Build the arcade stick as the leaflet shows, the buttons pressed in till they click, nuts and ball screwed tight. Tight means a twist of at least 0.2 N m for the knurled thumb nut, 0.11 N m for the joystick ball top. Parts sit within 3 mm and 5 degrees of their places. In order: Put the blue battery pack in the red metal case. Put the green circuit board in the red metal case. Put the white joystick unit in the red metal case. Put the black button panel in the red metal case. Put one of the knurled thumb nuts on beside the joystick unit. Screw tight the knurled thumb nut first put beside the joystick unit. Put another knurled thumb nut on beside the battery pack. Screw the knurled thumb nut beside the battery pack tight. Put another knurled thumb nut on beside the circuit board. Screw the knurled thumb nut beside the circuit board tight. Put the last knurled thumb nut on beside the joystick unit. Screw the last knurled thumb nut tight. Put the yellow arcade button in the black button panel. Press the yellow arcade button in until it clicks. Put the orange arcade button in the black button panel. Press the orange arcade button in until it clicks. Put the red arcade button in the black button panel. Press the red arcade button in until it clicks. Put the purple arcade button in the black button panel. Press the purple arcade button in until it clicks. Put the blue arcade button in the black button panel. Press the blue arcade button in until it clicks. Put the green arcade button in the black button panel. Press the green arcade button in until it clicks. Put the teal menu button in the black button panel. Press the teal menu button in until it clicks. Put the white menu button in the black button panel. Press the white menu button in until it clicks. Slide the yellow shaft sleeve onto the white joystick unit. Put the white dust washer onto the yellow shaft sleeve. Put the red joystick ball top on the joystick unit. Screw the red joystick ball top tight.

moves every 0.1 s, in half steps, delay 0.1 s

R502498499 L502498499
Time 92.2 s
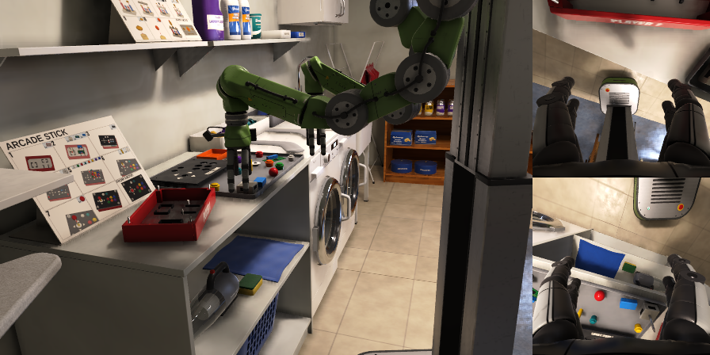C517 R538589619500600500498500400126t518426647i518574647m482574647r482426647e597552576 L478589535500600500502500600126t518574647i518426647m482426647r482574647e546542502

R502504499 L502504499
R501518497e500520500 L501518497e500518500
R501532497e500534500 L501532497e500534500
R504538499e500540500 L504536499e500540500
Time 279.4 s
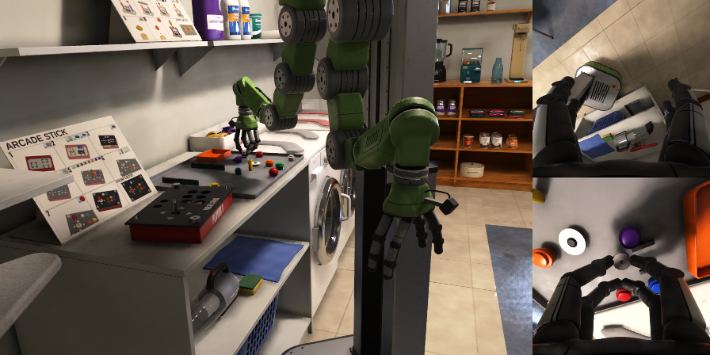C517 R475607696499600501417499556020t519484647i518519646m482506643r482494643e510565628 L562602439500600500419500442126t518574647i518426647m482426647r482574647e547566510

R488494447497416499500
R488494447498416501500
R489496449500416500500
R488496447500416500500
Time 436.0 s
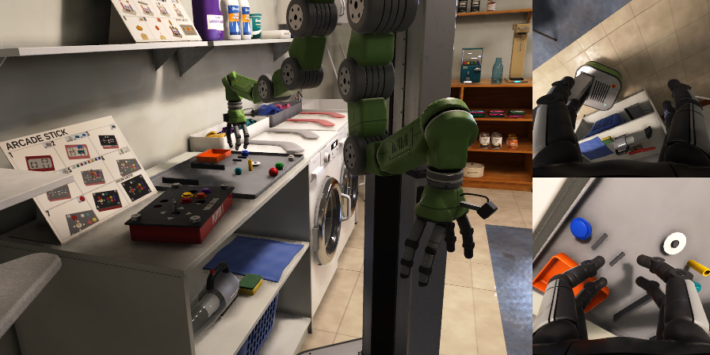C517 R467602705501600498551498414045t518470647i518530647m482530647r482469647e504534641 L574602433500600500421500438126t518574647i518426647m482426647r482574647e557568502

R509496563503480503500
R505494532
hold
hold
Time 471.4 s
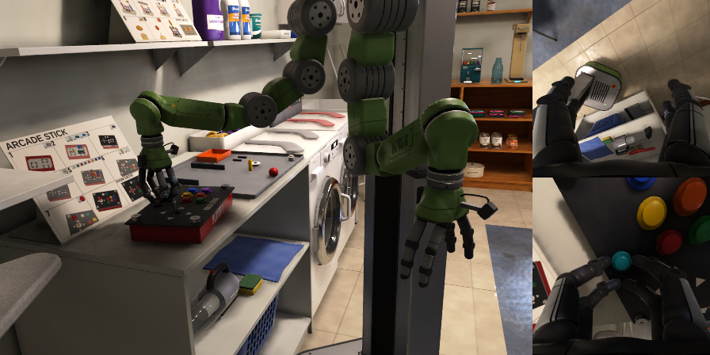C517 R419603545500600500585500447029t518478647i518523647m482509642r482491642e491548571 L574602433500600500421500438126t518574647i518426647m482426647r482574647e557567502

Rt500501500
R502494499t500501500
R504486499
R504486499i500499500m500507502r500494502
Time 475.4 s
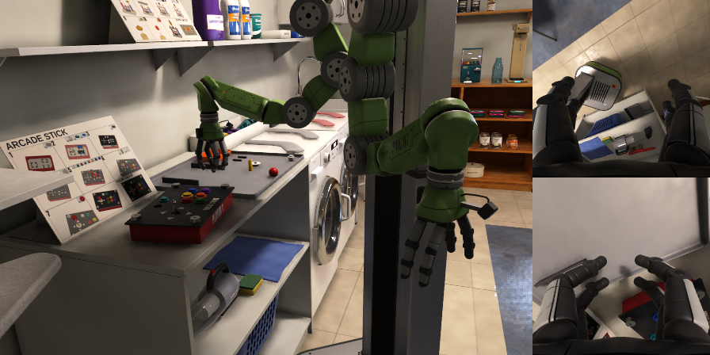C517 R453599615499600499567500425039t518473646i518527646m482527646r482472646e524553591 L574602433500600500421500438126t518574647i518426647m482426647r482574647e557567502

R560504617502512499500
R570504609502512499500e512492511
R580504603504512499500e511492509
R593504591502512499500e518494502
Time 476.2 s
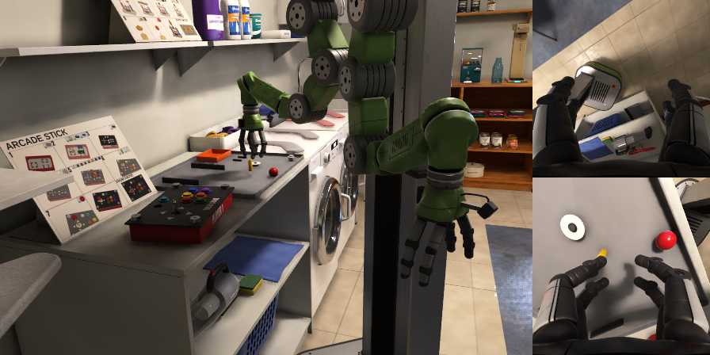C517 R491601659499600499551500414039t518473646i518527646m482527646r482472646e529551594 L575602433500600500421500438126t518574647i518426647m482426647r482574647e557567502

R585506600503512497500
R583504598501512497500
R581502595502512499500
R572502581502510499500
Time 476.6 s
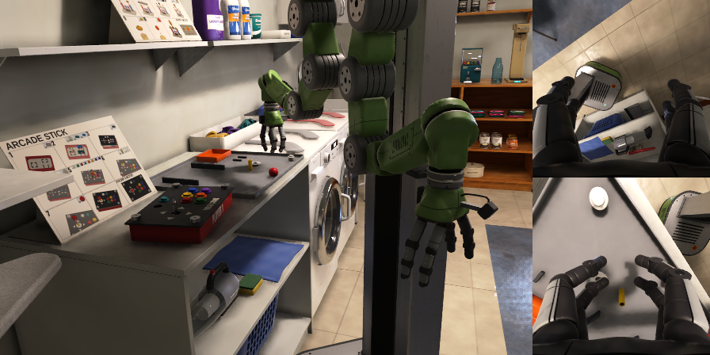C517 R508602680499600499543499409039t518473646i518527646m482527646r482472646e528550606 L574602433500600500421500438126t518574647i518426647m482426647r482574647e557567502

R554500558501508497500
R533498535
R513498514504502499500
hold
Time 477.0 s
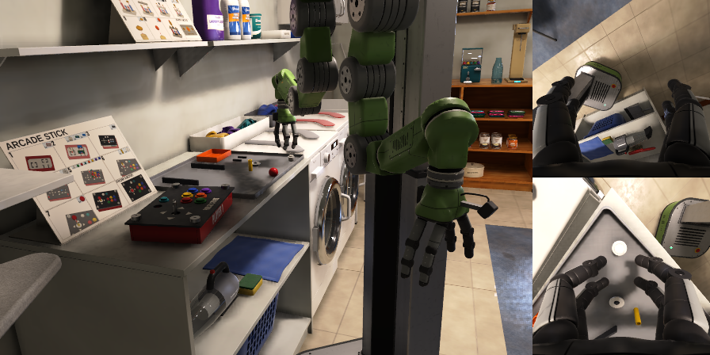C517 R516602689500600499539499408039t518473646i518527646m482527646r482472646e529549613 L574602433500600500421500438126t518574647i518426647m482426647r482574647e557567502

hold
R499498498500500500500
hold
hold
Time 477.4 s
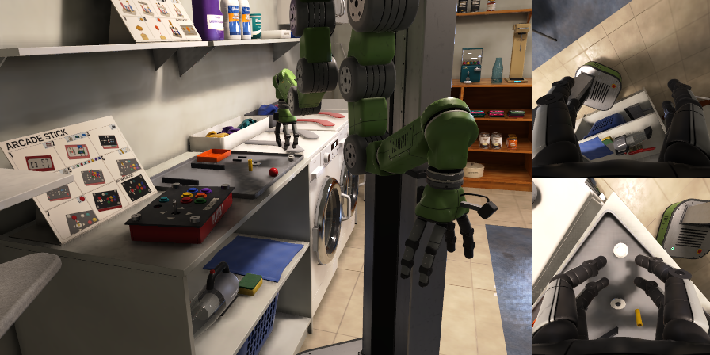C517 R516602688500600500539500408039t518473646i518527646m482527646r482472646e529549613 L574602433500600500421500438126t518574647i518426647m482426647r482574647e557567502

hold
hold
R499500498
R499500496
hold
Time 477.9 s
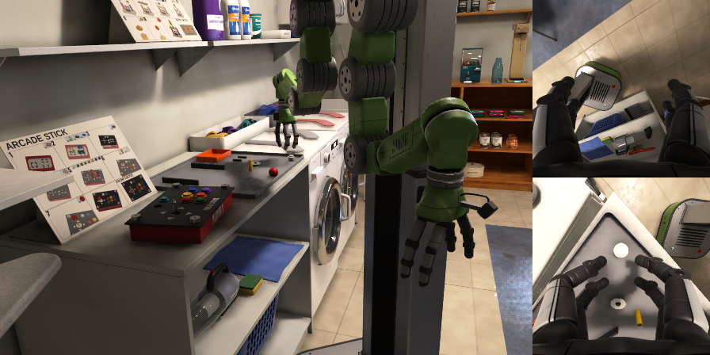C517 R516602688500600500539500408039t518473646i518527646m482527646r482472646e529549613 L574602433500600500421500438126t518574647i518426647m482426647r482574647e557567502

hold
hold
R502518499
R502536499
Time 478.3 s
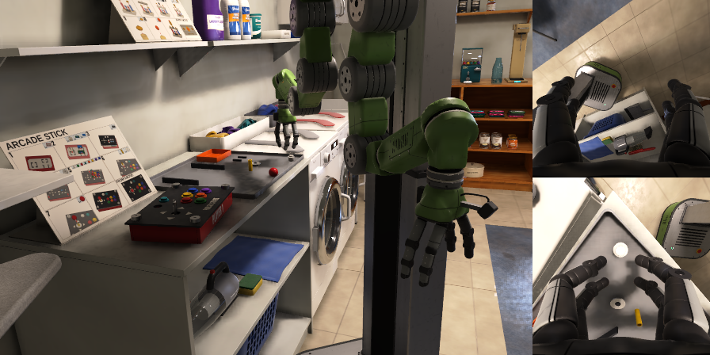C517 R516605688500600500539500408039t518473646i518527646m482527646r482472646e529549613 L574602433500600500421500438126t518574647i518426647m482426647r482574647e557567502

R499544498
R499544498
R499536498
R500526500
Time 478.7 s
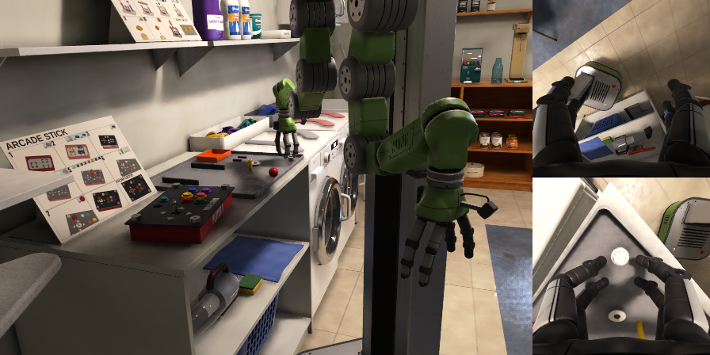C517 R516613688500600499539499408039t518473646i518527646m482527646r482472646e529552612 L574602433500600500421500438126t518574647i518426647m482426647r482574647e557567502

R502512499
R501504497
hold
hold
hold
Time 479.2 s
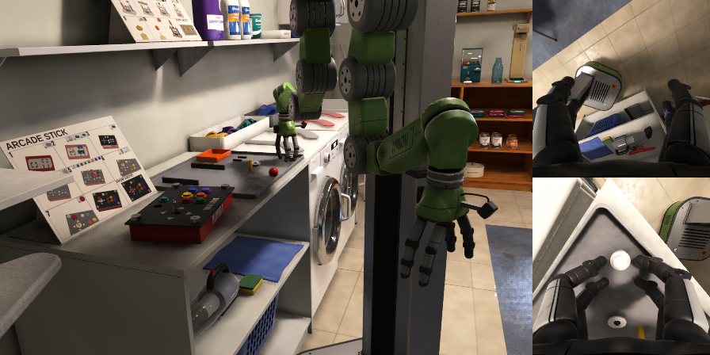C517 R516615688500600500539500408039t518473646i518527646m482527646r482472646e529553612 L574602433500600500421500438126t518574647i518426647m482426647r482574647e557567502

Rt500504500i500495500m500495500r500505500
Rt500510500i500489500m500490500r500511500
Rt500510500i500489500m500489500r500512500
Rt500507501i500493500m500493500r500507500
Rt500502499i500495498m500497498r500503498
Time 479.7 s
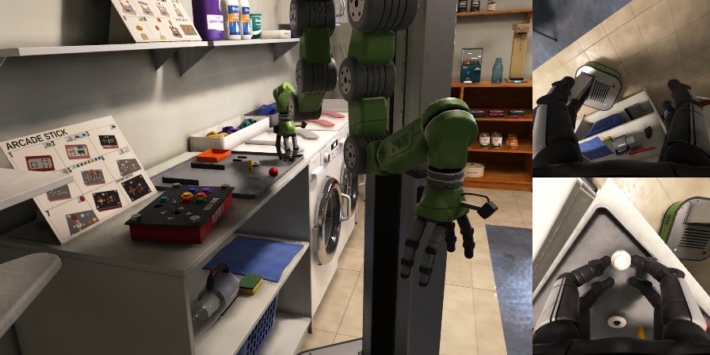C517 R516615688500600500539500408025t518480647i518521647m482517646r482483646e529553612 L574602433500600500421500438126t518574647i518426647m482426647r482574647e557567502

Rt500506497i500488495m500492496r500507496
Rt500509495i500484493m500489495r500511495
Rt500510496
R499484496t500513496i500484495m500493498r500508498
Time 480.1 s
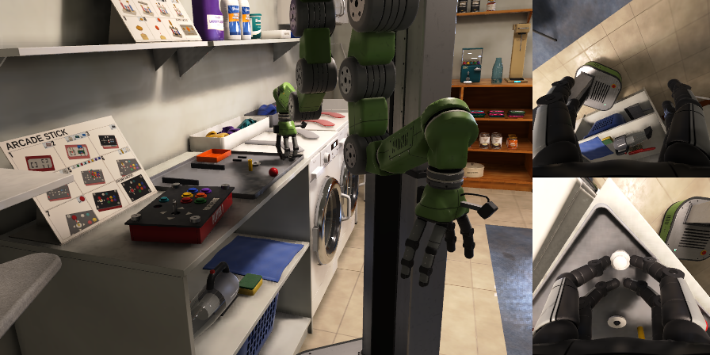C517 R516615688500600500539500408023t518480646i518518646m482507642r482493642e529553612 L574602433500600500421500438126t518574647i518426647m482426647r482574647e557567502

R495458493r500504499
R478450472500496500500
R448464435500490500500t500511496i500483494
R426480409500486500500
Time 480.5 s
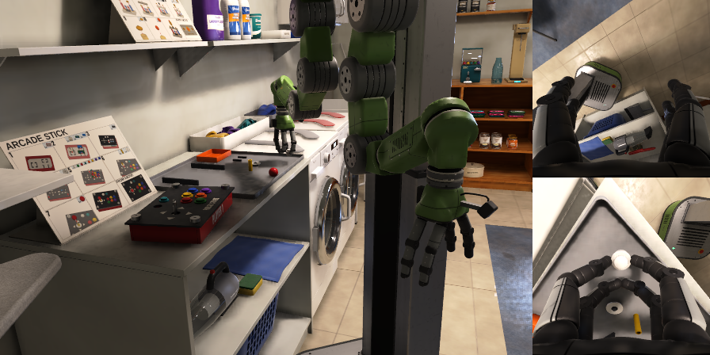C517 R508606679500600501543501410023t518481646i518520647m482507642r482494642e529552607 L574602433500600500421500438126t518574647i518426647m482426647r482574647e557567503

R416486398497486499500
R415490396498486501500
R416492398498486501500
R411492408498486501500
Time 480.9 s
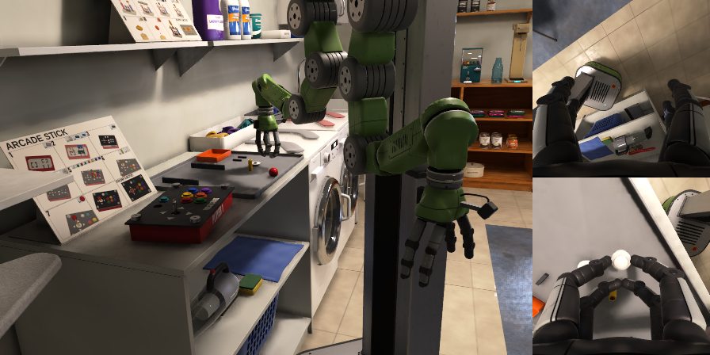C517 R492604659501600501551501414023t518481646i518520647m482507642r482494642e530553593 L574602433500600500421500438126t518574647i518426647m482426647r482574647e557567503

R399492423498486501500
R394494427496486501500
R397494422496486501500
R406492412499486503500
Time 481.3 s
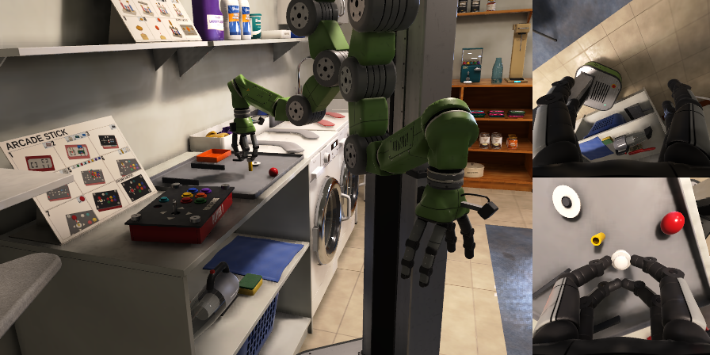C517 R470602643501600501560500420023t518481646i518520647m482507642r482494642e527553593 L574602433500600500421500438126t518574647i518426647m482426647r482574647e557567503

R418490397499486503500
R431490386499486503500
R444490382498486501500
R453490377496486501500
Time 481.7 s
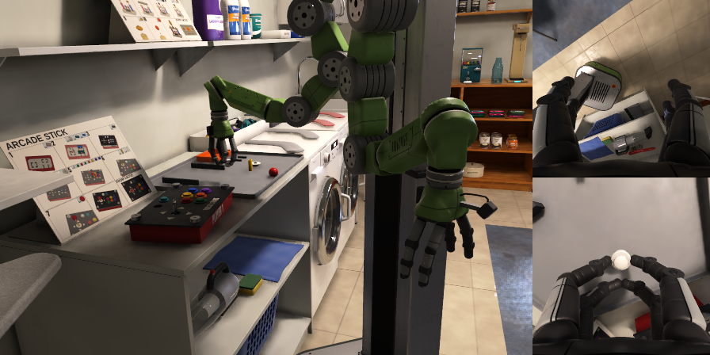C517 R455600619501600501568500427023t518481646i518520647m482507642r482494642e524553591 L574602433500600500421500438126t518574647i518426647m482426647r482574647e557567503

R459492375496486501500
R459492377498484501500e483496487
R454490378498484501500e468494486
R449490378498484501500e456494483
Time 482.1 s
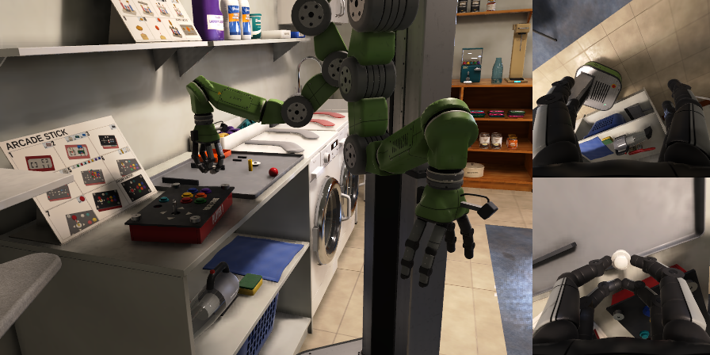C517 R445598593501600501576500435023t518481646i518520647m482507642r482494642e520552588 L574602433500600500421500438126t518574647i518426647m482426647r482574647e557567503

R447490377498486501500e446494479
R445490379496486501500e440492472
R446490381496484501500e437490465
R446490381498484501500e434484457
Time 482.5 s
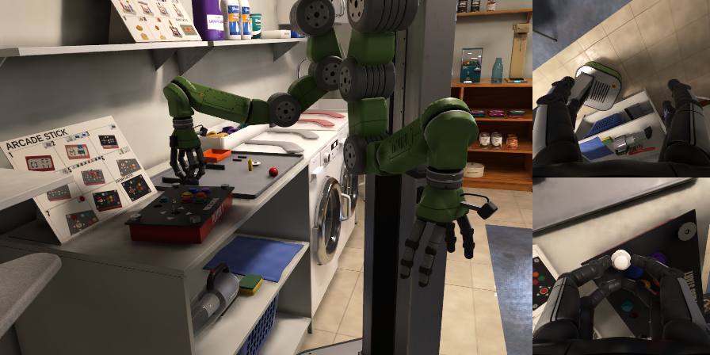C517 R433596567501600501583500444023t518481646i518520647m482507642r482494642e507550581 L574602433500600500421500439126t518574647i518426647m482426647r482574647e557567502

R445488379498484501500
R449490382499486503500
R451496388497486503500
R460510410497490503500
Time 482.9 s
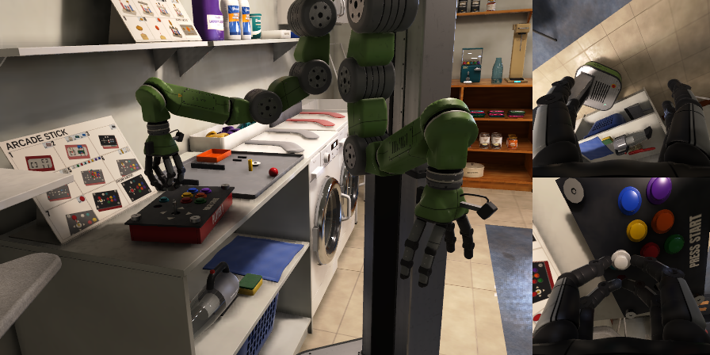C517 R422595541501600501588500453023t518481646i518520647m482507642r482494642e492545570 L574602433500600500421500438126t518574647i518426647m482426647r482574647e557567502

R474524443
R486526473
R495514493
hold
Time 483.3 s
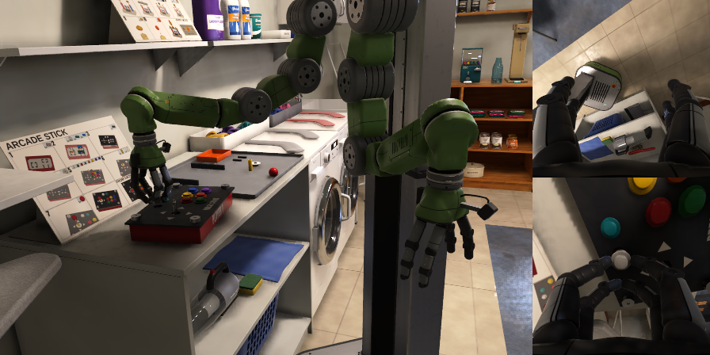C517 R418600533500600501589500455023t518481646i518520647m482507642r482494642e487544565 L574602433500600500421500438126t518574647i518426647m482426647r482574647e557567502

R501500504498498501500
hold
hold
hold
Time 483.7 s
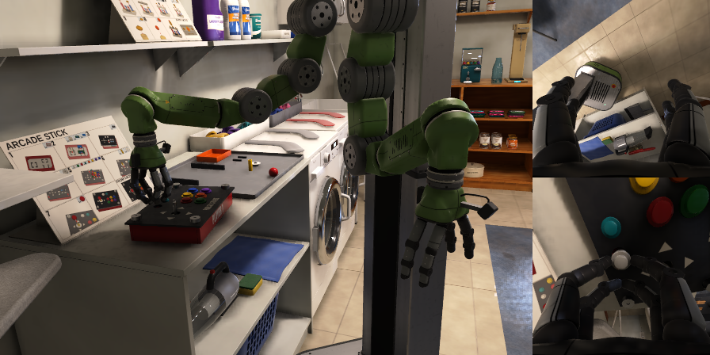C517 R418600533500600500590500456023t518481646i518520647m482507642r482494642e487544566 L574602433500600500421500438126t518574647i518426647m482426647r482574647e557567502

hold
R503498503
hold
hold
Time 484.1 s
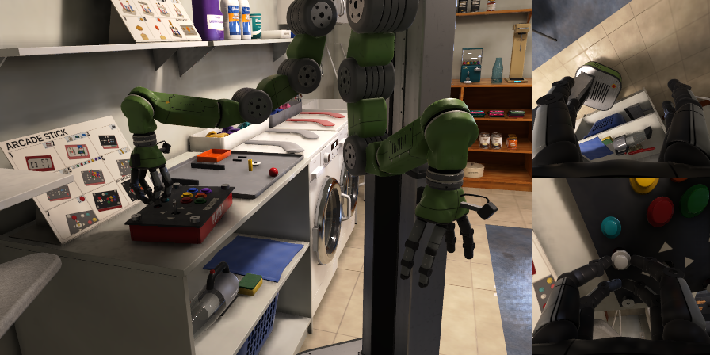C517 R418600533500600500590500456023t518481646i518520647m482507642r482494642e488544566 L574602433500600500421500438126t518574647i518426647m482426647r482574647e557567502

hold
hold
R501502504500502500500
R499506504
R499506504
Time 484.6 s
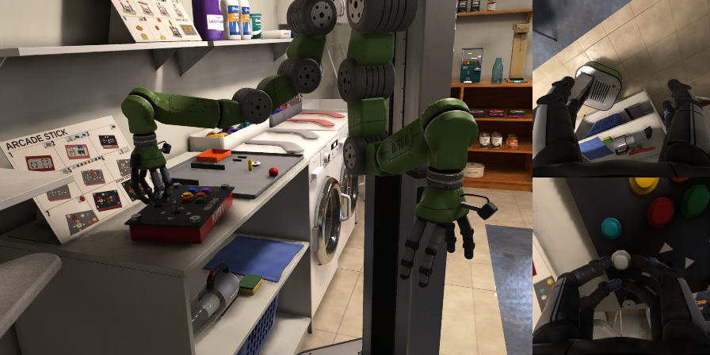C517 R418601534500600500589500455023t518481646i518520647m482507642r482494642e488545566 L574602433500600500421500438126t518574647i518426647m482426647r482574647e557567502

R501506502
R503508501
R503508501
R501506502
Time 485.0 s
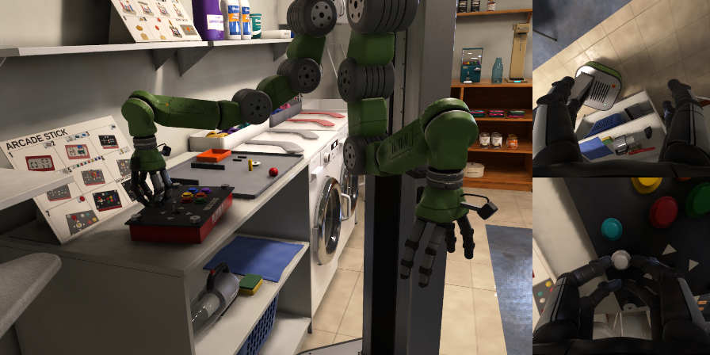C517 R418602534500600500589500455023t518481646i518520647m482507642r482494642e488545566 L574602433500600500421500438126t518574647i518426647m482426647r482574647e557567502

R501506502
hold
hold
hold
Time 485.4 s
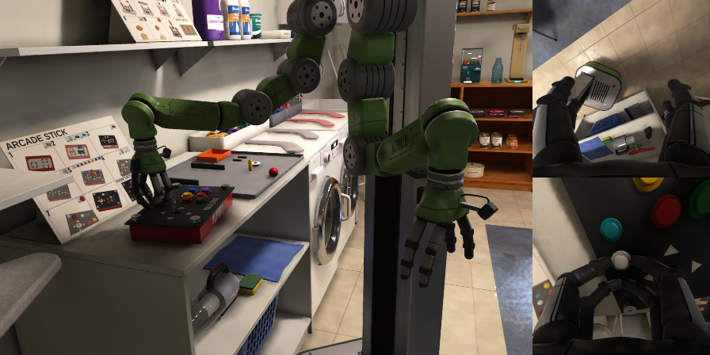C517 R417603534500600500589500455023t518481646i518520647m482507642r482494642e488545566 L574602433500600500421500438126t518574647i518426647m482426647r482574647e557567502

Rt500506498i500491497m500498499r500502499
R503500501t500499500i500499500m500499500r500501500
Ri500501500m500501500r500499500
Rt500499500i500502500m500502500r500498500
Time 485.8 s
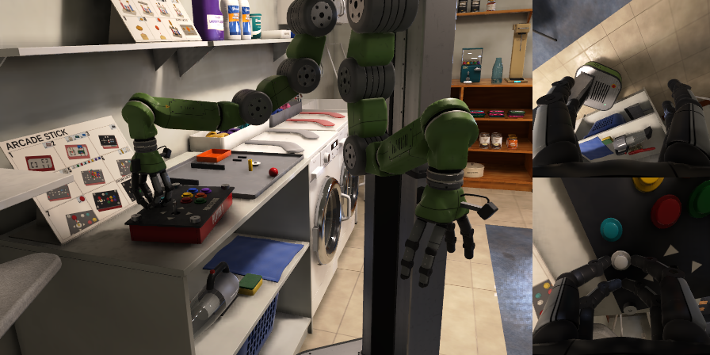C517 R418603534500600500589500455026t518479646i518520647m482507642r482493643e488545566 L574602433500600500421500438126t518574647i518426647m482426647r482574647e557567502

Rt500499500i500502500m500503500r500497500
R501500502t500498500i500503500m500503500r500497500
Rt500498500
Rt500499500i500503500
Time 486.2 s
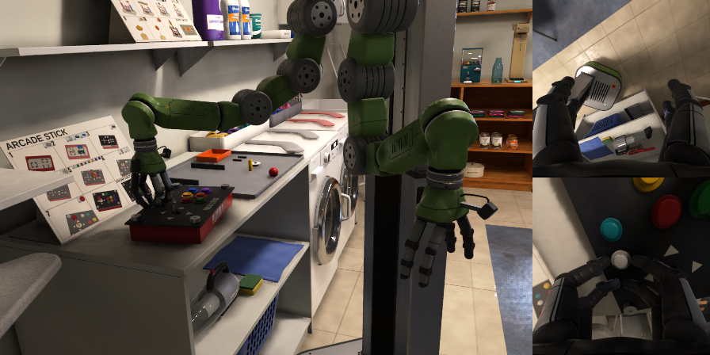C517 R417604534500600500589500455030t518477646i518522646m482510642r482490642e487545566 L574602433500600500421500438126t518574647i518426647m482426647r482574647e557567502

R503494501t500501500
R503486501i500503500
R503484501i500500501m500506502r500493502
Ri500499500m500509503r500491503
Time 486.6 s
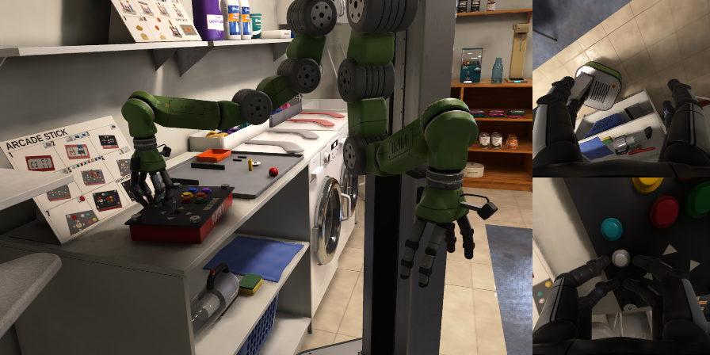C517 R418601534500600500589500455031t518478646i518525647m482512643r482488643e488545566 L574602433500600500421500438126t518574647i518426647m482426647r482574647e557567502

Rt500499500i500498500m500509503r500491503
Rm500507502r500494502
Rr500496501
Rt500505500i500495500m500497501r500503501
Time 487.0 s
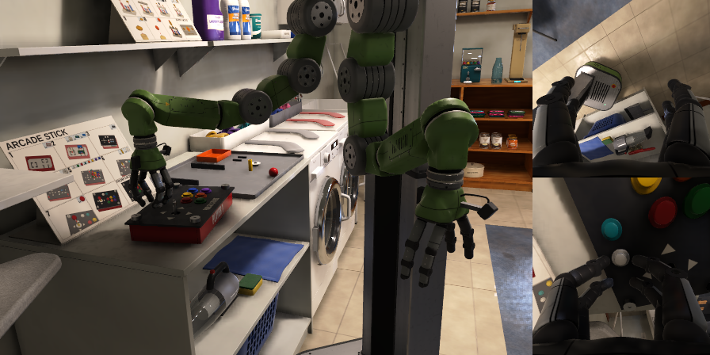C517 R418601534500600500589500455031t518477646i518523647m482521646r482479646e488545566 L574602433500600500421500438126t518574647i518426647m482426647r482574647e557567502

R503500501t500505500i500495500m500497501
Rt500505500i500495500m500496500
R503502501t500505500i500495500m500495500r500504500
R501504502t500504499i500494498m500494498r500506498
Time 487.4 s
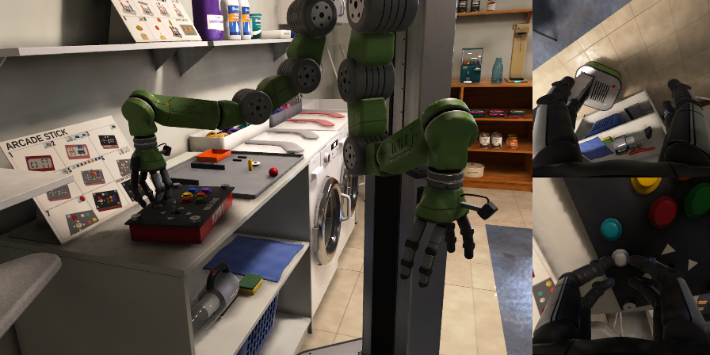C517 R418602534500600500589500455018t518483646i518518647m482517647r482483647e488545566 L574602433500600500421500438126t518574647i518426647m482426647r482574647e557567502

R501506502t500511496i500483493m500483493r500518493
R501508504t500502499i500496499m500497499r500504499
R503512503t500504499i500495499m500497500r500503500
R503514501
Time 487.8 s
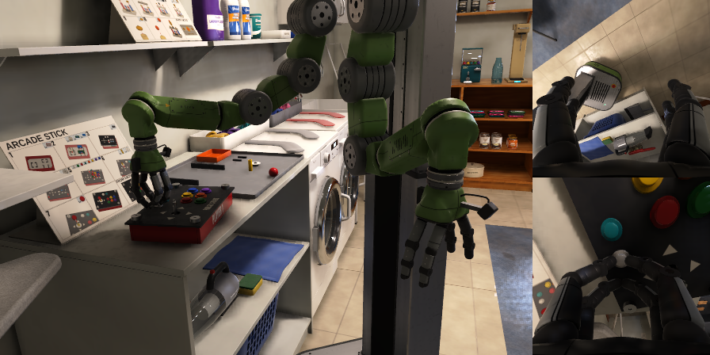C517 R418603534500600500589500455011t518486645i518513645m482509644r482492644e488545566 L574602433500600500421500438126t518574647i518426647m482426647r482574647e557567502

hold
R503506501
R503498501500500500500r500500499
R503494501
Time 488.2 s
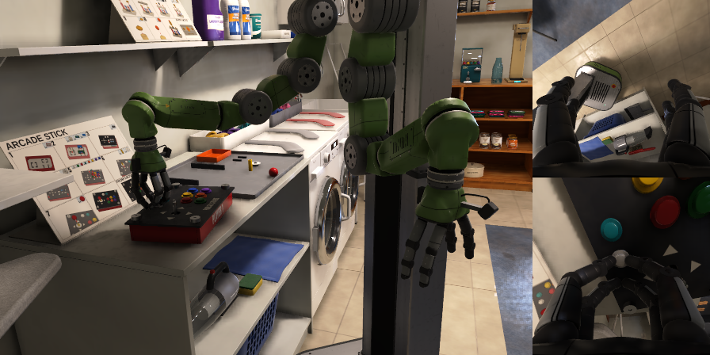C517 R418603534500600500589500455011t518486646i518513645m482508644r482493644e487545566 L574602433500600500421500438126t518574647i518426647m482426647r482574647e557567502

R503494501
Rr500500501
Ri500497499m500501500r500499501
Rt500500501i500499500m500502501r500498501
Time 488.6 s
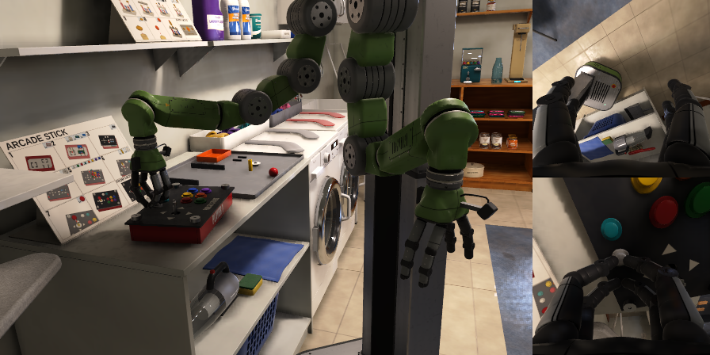C517 R418602534500600500589500455005t518490645i518510645m482508644r482492644e488545566 L574602433500600500421500438126t518574647i518426647m482426647r482574647e557567502

R506490511t500498501i500501501m500503501r500497501
R510474524t500495501i500505501m500506501r500494501
R523470549t500491501i500509502m500510502r500490502
R542482585t500492501i500510501m500510501r500490501
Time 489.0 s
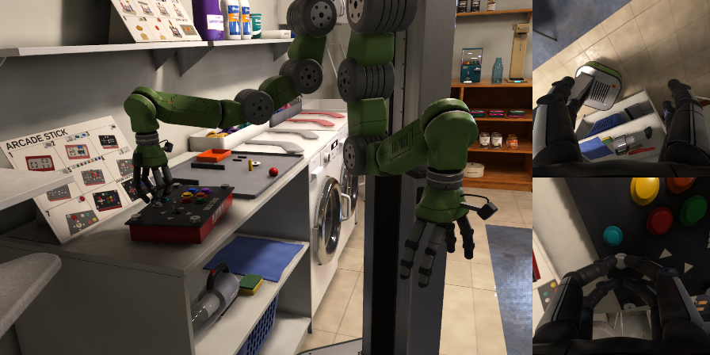C517 R420598539500600500589500455014t518484646i518514646m482514646r482486646e491546569 L574602433500600500421500438126t518574647i518426647m482426647r482574647e557567502

R555496610m500507501r500493501
R560500619t500498500
R559500621i500501500
R558502619
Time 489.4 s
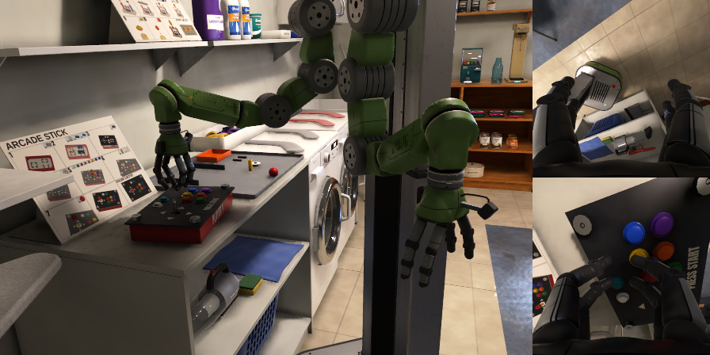C517 R432597564499600499589501455026t518479647i518521646m482521647r482479647e506551581 L574602433500600500421500438126t518574647i518426647m482426647r482574647e557567502

R558502619
R558500619
R557500620
R553502621
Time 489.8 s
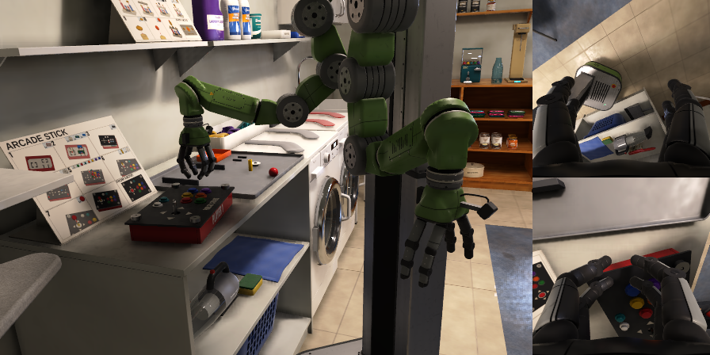C517 R444598589499600499589500455026t518479647i518521646m482521647r482479647e520552587 L574602433500600500421500438126t518574647i518426647m482426647r482574647e557567502

R548502625
R540500628
R540500628
R547500623
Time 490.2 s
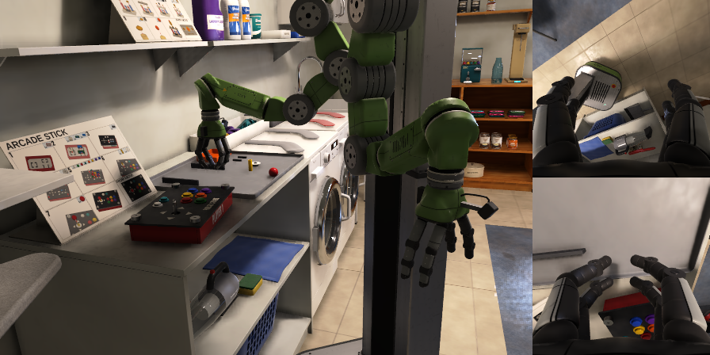C517 R453598616499600499589500455026t518479647i518521646m482521647r482479647e524551590 L574602433500600500421500438126t518574647i518426647m482426647r482574647e557567502

R557500620
R566500617
R572500610
R574500603e503488516
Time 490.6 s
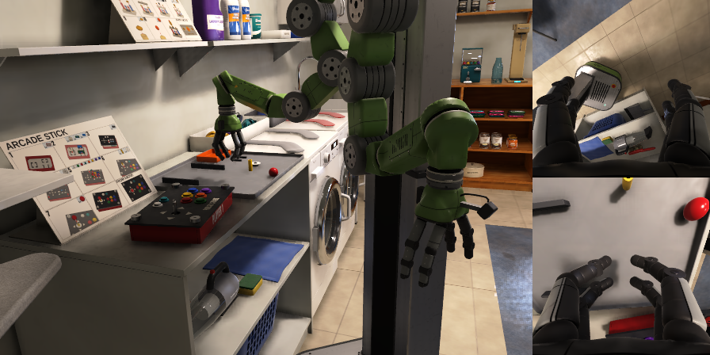C517 R467598641499600499589500455026t518479647i518521646m482521647r482479647e525549593 L574602433500600500421500438126t518574647i518426647m482426647r482574647e557567502

R562500588e500488519
R544500567e496492518
R525498542
R510500518
